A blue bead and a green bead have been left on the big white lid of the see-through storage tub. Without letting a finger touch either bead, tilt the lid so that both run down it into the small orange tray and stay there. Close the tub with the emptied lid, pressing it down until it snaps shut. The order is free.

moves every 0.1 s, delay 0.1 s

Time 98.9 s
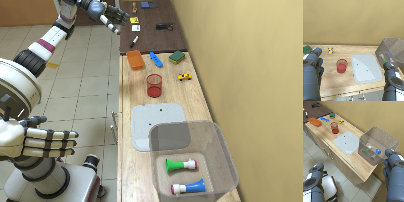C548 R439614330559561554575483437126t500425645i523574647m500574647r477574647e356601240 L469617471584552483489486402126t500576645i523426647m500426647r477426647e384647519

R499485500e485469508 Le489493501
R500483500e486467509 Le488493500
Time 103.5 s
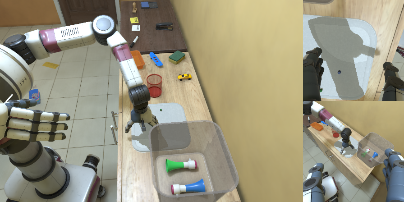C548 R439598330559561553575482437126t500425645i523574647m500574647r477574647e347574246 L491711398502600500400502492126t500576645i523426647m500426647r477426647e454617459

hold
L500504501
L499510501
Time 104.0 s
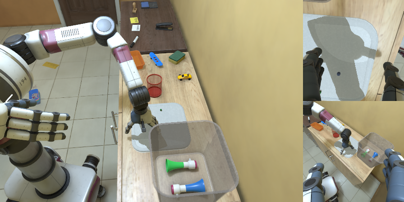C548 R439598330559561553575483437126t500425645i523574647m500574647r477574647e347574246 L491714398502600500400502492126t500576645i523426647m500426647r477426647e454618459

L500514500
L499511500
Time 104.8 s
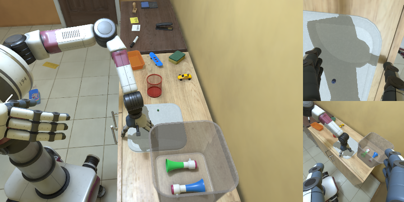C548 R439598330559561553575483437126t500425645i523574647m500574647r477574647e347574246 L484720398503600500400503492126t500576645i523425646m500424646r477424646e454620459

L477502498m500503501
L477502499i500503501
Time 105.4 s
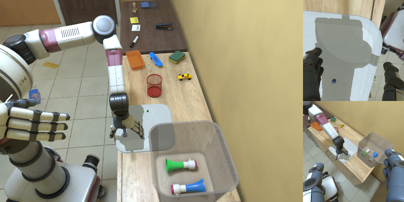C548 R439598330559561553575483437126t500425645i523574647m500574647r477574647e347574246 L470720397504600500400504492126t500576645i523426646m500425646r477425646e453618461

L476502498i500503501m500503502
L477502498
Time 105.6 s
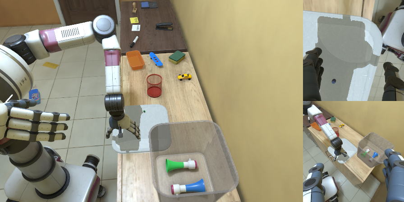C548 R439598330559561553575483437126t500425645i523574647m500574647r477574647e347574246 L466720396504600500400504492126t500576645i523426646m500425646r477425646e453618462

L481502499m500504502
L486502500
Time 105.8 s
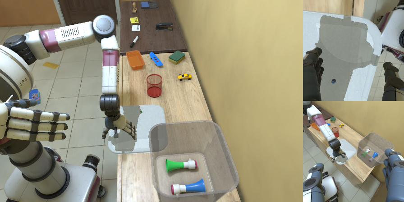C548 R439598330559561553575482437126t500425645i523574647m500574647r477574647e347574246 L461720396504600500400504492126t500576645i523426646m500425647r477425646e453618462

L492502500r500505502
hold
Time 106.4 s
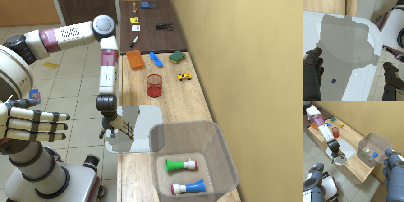C548 R439598330559561553575482437126t500425645i523574647m500574647r477574647e347574246 L459720396504600500400504492126t500576645i523426647m500426647r477426647e453618462

L494488502501501498500t500499500m500502500r500503501
L491483506500505495500t500495502i500502501m500502501
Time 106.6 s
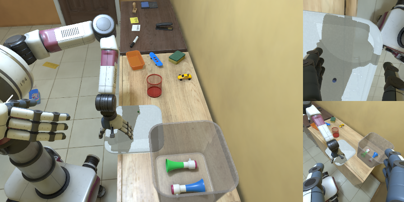C548 R439598330559561553575483437126t500425645i523574647m500574647r477574647e347574246 L458718396505600501400505492126t500576645i523427647m500429648r477429648e453617462

L486484511500508493500t500490504i500504502m500503501r500503501
L485491515500511491500t500498500i500501499m500501499r500500499
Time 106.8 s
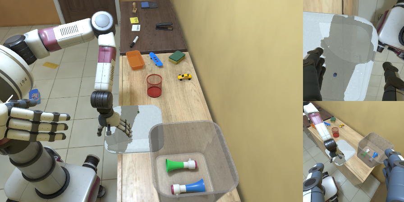C548 R439598330559561553575483437126t500425645i523574647m500574647r477574647e347574246 L456715397509600500400509496126t500574646i523428648m500429648r477429648e452615464

L485500516500512488500t500495501i500502500m500502500r500501500
L488507512500509486500t500502497i500499498m500499498r500499498e497512511
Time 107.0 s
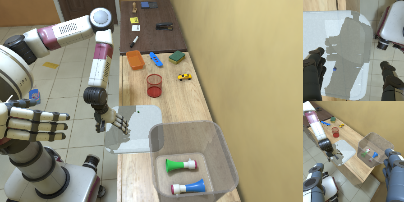C548 R439598330559561553575483437126t500425645i523574647m500574647r477574647e347574246 L453713401516599499401516505121t500570647i523430648m500431648r477430648e450613467

L493510508499506484500t500499500i500499500m500501500r500501500
L497511505498504482500t500487503i500507502m500507502r500507502
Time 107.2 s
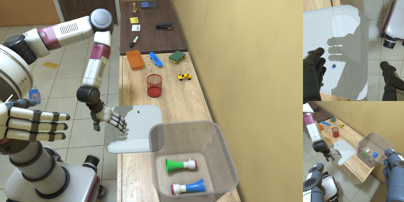C548 R439598330559561553575483437126t500425645i523574647m500574647r477574647e347574246 L451715403527596497404527510121t500569646i523430647m500431647r477430647e450615470

L498511503498503482500t500497499i500504499m500504499r500504499
L498509502498503483500i500502499
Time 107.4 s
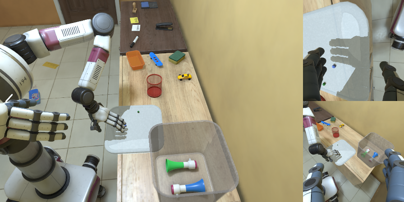C548 R439598330559561553575483437126t500425645i523574647m500574647r477574647e347574246 L451717404539592495409540512114t500565647i523432648m500434648r477433648e450619470

L498507502498503485500t500503497i500503498m500500498r500504498
L497505503498503488500t500501498m500503499
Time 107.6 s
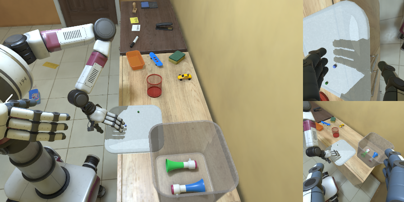C548 R439598330559561553575483437126t500425645i523574647m500574647r477574647e347574246 L451719404550587493415550514111t500565646i523434647m500436647r477435647e450624469

L496503503498503489500t500495499i500504500m500505500r500505500
L497503503498503490500t500496500i500505500m500505500r500505500
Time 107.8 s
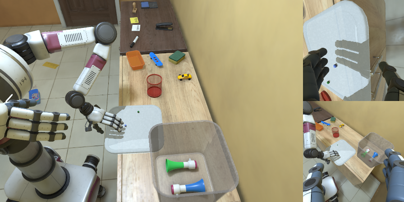C548 R439598330559561553575483437126t500425645i523574647m500574647r477574647e347574246 L450720405556582490419557515110t500566645i523437647m500437646r477438646e450628469

L497503502498503490500t500493500i500505500m500505500r500505500
L496502502498503490500t500497500i500505500m500505500r500505500
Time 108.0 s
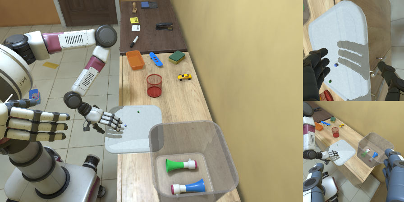C548 R439598330559561553575483437126t500425645i523574647m500574647r477574647e347574246 L450720406562577488424563515104t500562645i523439647m500440646r477441647e450631469

L496502503498503490500t500494500i500505500m500506500r500505500e497517502
L496502502498503490500t500492500i500505500m500506500r500505500
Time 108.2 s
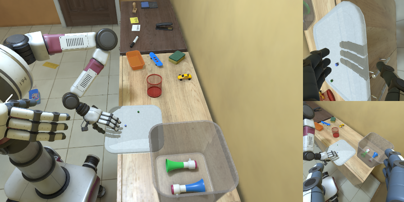C548 R439598330559561553575483437126t500425645i523574647m500574647r477574647e347574246 L449720406567573485429569516099t500560645i523442647m500443646r477444646e450634468

L496502502498503490500t500491500i500505500m500506500r500505500
L498503501497502489500t500492500i500505500m500506500r500505500
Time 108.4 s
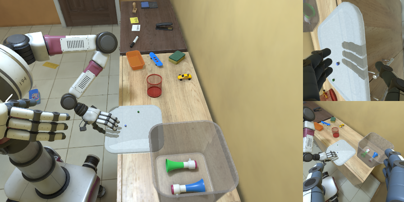C548 R439598330559561553575482437126t500425645i523574647m500574647r477574647e347573246 L448721406572567482435574516091t500556645i523445647m500447646r477447646e449638469

L499504501497502488500t500493500i500505500m500506500r500506500
L500504501497501486500t500494500i500505500m500506500r500506500
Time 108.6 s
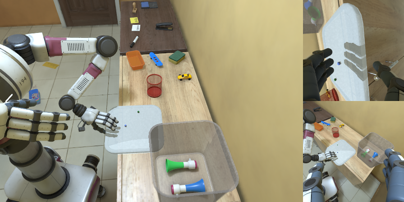C548 R439598330559561553575483437126t500425645i523574647m500574647r477574647e347573246 L448721406577561480441579516084t500551645i523448647m500450646r477449646e449642468

L500505500496501485500t500493500i500505500m500506500r500505500
L501505499495501485500t500494500i500505500m500506500r500505500e494527492
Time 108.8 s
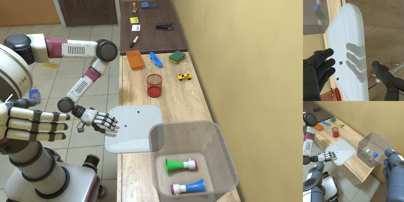C548 R439598330559561553575483437126t500425645i523574647m500574647r477574647e347573246 L448722407581554478448584515079t500549645i523450647m500452646r477452646e448646466

L501505499496501484500t500493500i500509500m500505500r500505500e490529498
L501504499496501484500i500505500m500505500r500505500e486529503
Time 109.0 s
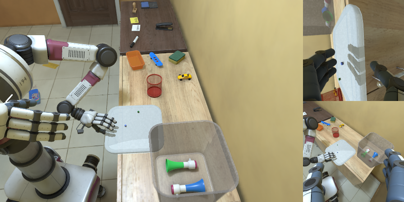C548 R439598330559561553575483437126t500425645i523574647m500574647r477574647e347574246 L448723406587542475460591511071t500545645i523453647m500457646r477455646e447652464

L501504500496501484500t500493500i500505500m500505500r500505500e484528505
L501504500495500484500t500496500i500505500m500505500r500505500e483527505
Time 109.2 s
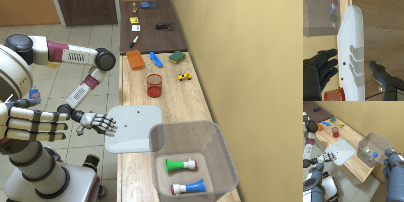C548 R439598330559561553575482437126t500425645i523574647m500574647r477574647e347574246 L449723406592530474471595509065t500542645i523458647m500459646r477458646e444658465

L500503499495500484500t500496500i500505500m500505500r500505500e483526504
L500503499496501484500t500495500i500505500m500505500r500505500e483523503
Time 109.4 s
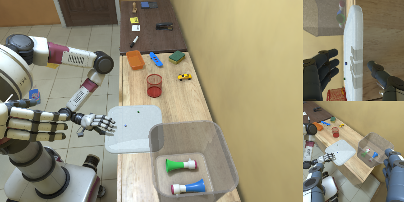C548 R439598330559561553575482437126t500425645i523574647m500574647r477574647e347574246 L449724406594519473482598505060t500539645i523460647m500462646r477461646e441664466

L500503500496501484500t500495500i500505500m500505500r500505500e483522503
L500502500495501484500t500495500i500505500m500505500r500505500e483521502
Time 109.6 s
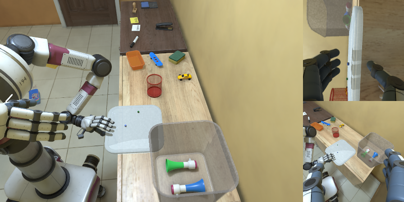C548 R439598330559561553575483437126t500425645i523574647m500574647r477574647e347574246 L449724406596510472491600503056t500538645i523462647m500464646r477463646e437669466

L499502500495501485500t500495500i500509500m500505500r500505500e483520501
L499501499496501485500t500495500i500505500m500505500r500505500e483519500
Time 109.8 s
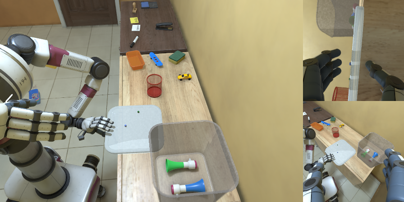C548 R439598330559561553575483437126t500425645i523574647m500574647r477574647e347574246 L449724406596494471506600498050t500535645i523465647m500467646r477466646e433674467

L499501499496501485500t500491500i500508500m500508500r500508500e484517500
L499501500496501488500t500494500m500505500r500511500
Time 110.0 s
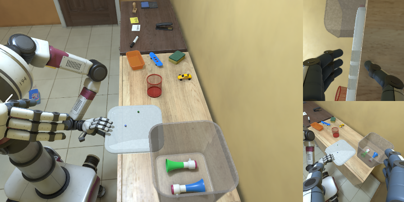C548 R439598330559561553575483437126t500425645i523574647m500574647r477574647e347574246 L449724406594483471517599495044t500532645i523470647m500470646r477469646e430678467

L499501500497501492500t500494499i500505500m500505500r500505500e490510499
L500500500499500496500t500494499i500505500m500505500r500505500
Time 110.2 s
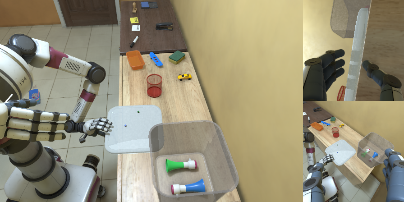C548 R439598330559561553575483437126t500425645i523574647m500574647r477574647e347574246 L448724405592474471525597492036t500528645i523473647m500474646r477475647e427681466

Li500505500r500503500
L500500500500500500500t500491498i500504499m500503499r500505499
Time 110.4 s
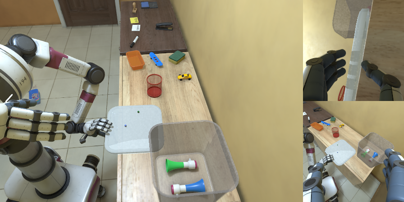C548 R439598330559561553575483437126t500425645i523574647m500574647r477574647e347574246 L448724406592472471527596492031t500525645i523476647m500476646r477477646e426682467

Lt500498500i500502500m500502500r500502500
Lt500493498i500504499m500504499r500504499
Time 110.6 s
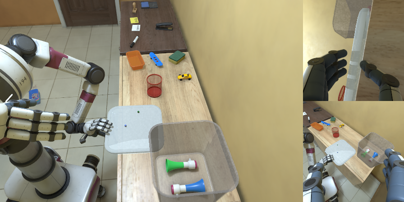C548 R439598330559561553575483437126t500425645i523574647m500574647r477574647e347574246 L448724406592472471527596492027t500523644i523478646m500478646r477478646e426682467

L500500501t500497501i500504501m500503501r500504501
L500498501m500504501e497500505
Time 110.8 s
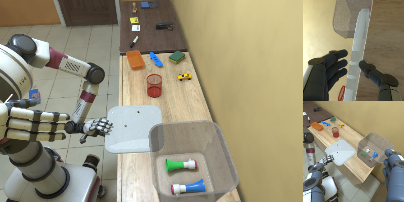C548 R439598330559561553575483437126t500425645i523574647m500574647r477574647e347574246 L448724405592472471527596492024t500521644i523479646m500479646r477480646e426682467

L501498501t500498502i500504501m500503501r500504501e497499507
L500499501t500497501i500505500m500505500r500505500
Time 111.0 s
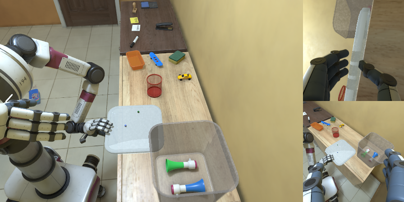C548 R439598330559561553575483437126t500425645i523574647m500574647r477574647e347574246 L448724406592472472527596492019t500518645i523482647m500482647r477483647e425682467

Lt500495501i500506500m500506500r500506500
Lt500494500i500506500m500506500r500506500
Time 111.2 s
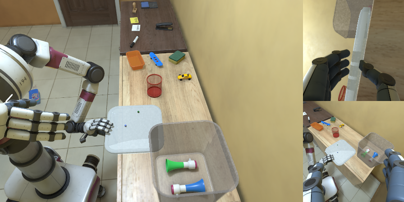C548 R439598330559561553575483437126t500425645i523574647m500574647r477574647e347574246 L448724406592472471527596492015t500517645i523484647m500484647r477485647e425682468

Lt500494500i500506500m500505500r500506500
Lt500494500i500506500m500506500r500506500
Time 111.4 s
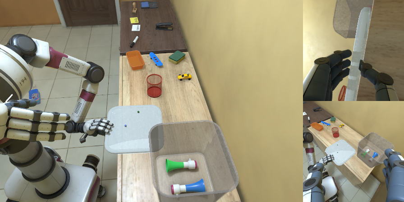C548 R439598330559561553575483437126t500425645i523574647m500574647r477574647e347574246 L448724406592472471527596492008t500514646i523488647m500488647r477489647e425682468

Lt500499500i500506500m500506500r500506500
Li500506499m500506499r500501499
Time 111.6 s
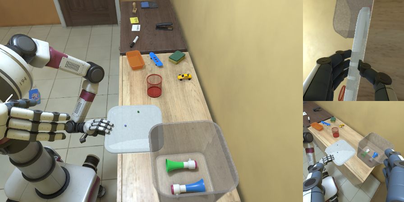C548 R439598330559561553575483437126t500425645i523574647m500574647r477574647e347574246 L448724406592472471527596492004t500512646i523491647m500490647r477491647e425682468

L500498500t500491496i500504498m500503498r500505498
L500495500t500478489i500508495m500507496r500510495e498498505
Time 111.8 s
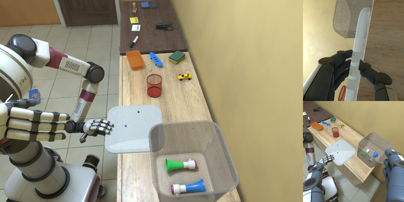C548 R439598330559561553575483437126t500425645i523574647m500574647r477574647e347574246 L448724406592472471527596492003t500514646i523493647m500493647r477492647e425682468

L500491500t500468481i500513493m500512494r500515493e497497509
L500488500t500468480i500516492m500515493r500517492e497496511
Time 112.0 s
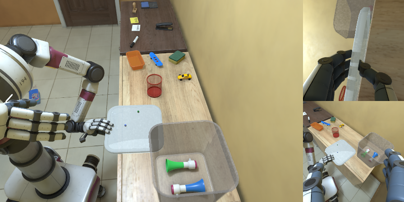C548 R439598330559561553575483437126t500425645i523574647m500574647r477574647e347574246 L448722406592472471526596492001t500511645i523492647m500492646r477493647e425682469

L500487500m500516492e497496511
L500490500i500518491r500517491e496497510
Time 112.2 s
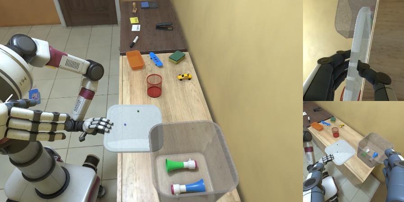C548 R439598330559561553575483437126t500425645i523574647m500574647r477574647e347574246 L448720406592473471526596492000t500510645i523492647m500492646r477493647e424681471

L500493500500501499500e497498506
hold
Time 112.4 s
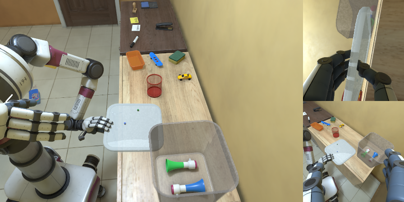C548 R439598330559561553575483437126t500425645i523574647m500574647r477574647e347574246 L448718406592473472526596492000t500510644i523492647m500492646r477493647e423680474

Lt500472483r500518491
hold
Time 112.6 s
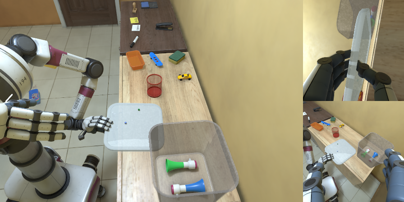C548 R439598330559561553575483437126t500425645i523574647m500574647r477574647e347574246 L448717406592472471527596492000t500508643i523491647m500491647r477492647e423680474

Lt500474485i500521490m500518491
hold
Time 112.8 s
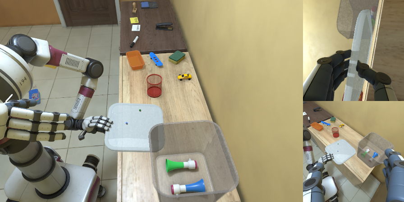C548 R439598330559561553575483437126t500425645i523574647m500574647r477574647e347574246 L448717406591472471527596492000t500507643i523490647m500491647r477492647e423680474

L500500500500500499500
L500499500500500498500
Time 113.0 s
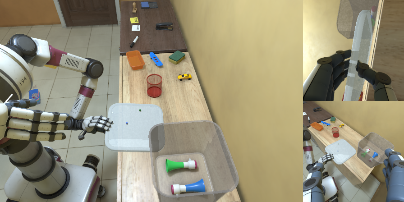C548 R439598330559561553575483437126t500425645i523574647m500574647r477574647e347574246 L448717406591472471527596492000t500507643i523490648m500491647r477492647e423680474

L500497500500500497500e495502504
L500495501500500496500e493502506
